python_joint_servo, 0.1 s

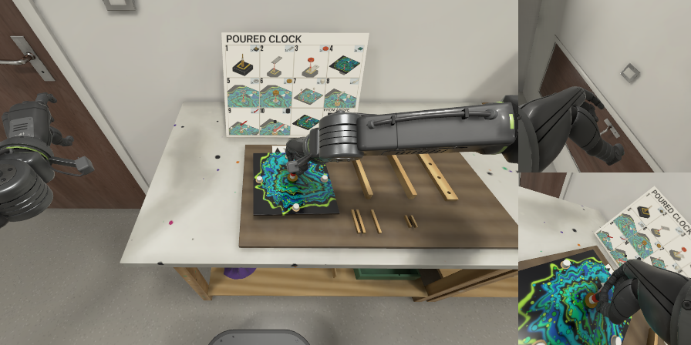R joints 103 43 -112 122 55 -58 73, 488 -86 80, 0 0 -100, 94 34 0, 0, tips 14 34 90, 16 42 91, 6 38 53, -9 36 47, -19 35 43. L joints 113 95 -124 135 -15 -61 99, 505 406 216, 77 28 -57, -54 -20 -82, 45, tips 13 0 102, 13 -79 103, 5 -37 62, -8 -34 55, -18 -33 51. Torso joints 682. Base. Head 0 50. Camera 128 1 498, 64 0 -77, 0 -100 0
right.servo_j([1.804, 0.742, -1.960, 2.128, 0.952, -1.005, 1.272])
right.gripper.move(0.000)
right.move_thumb(0.014, 0.034, 0.090)
right.move_index(0.016, 0.042, 0.091)
right.move_middle(0.006, 0.038, 0.053)
right.move_ring(-0.009, 0.036, 0.047)
right.move_little(-0.019, 0.035, 0.043)
left.servo_j([1.966, 1.652, -2.161, 2.351, -0.269, -1.072, 1.728])
left.gripper.move(0.045)
left.move_thumb(0.013, 0.000, 0.102)
left.move_index(0.013, -0.079, 0.103)
left.move_middle(0.005, -0.037, 0.062)
left.move_ring(-0.008, -0.034, 0.055)
left.move_little(-0.018, -0.033, 0.051)
torso.move(0.682)
base.move(0.000, 0.000, 0.000)
head.move(-0.001, 0.873)

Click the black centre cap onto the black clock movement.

right.servo_j([1.785, 0.737, -1.968, 2.119, 0.931, -0.998, 1.279])
right.move_thumb(0.016, 0.044, 0.084)
right.move_index(0.019, 0.033, 0.085)
right.move_middle(0.005, 0.037, 0.053)
right.move_little(-0.018, 0.036, 0.043)
left.servo_j([1.966, 1.647, -2.161, 2.347, -0.267, -1.072, 1.729])
left.move_thumb(0.013, -0.001, 0.102)
left.move_middle(0.005, -0.036, 0.063)
left.move_ring(-0.008, -0.034, 0.056)
left.move_little(-0.018, -0.033, 0.050)
head.move(0.000, 0.872)
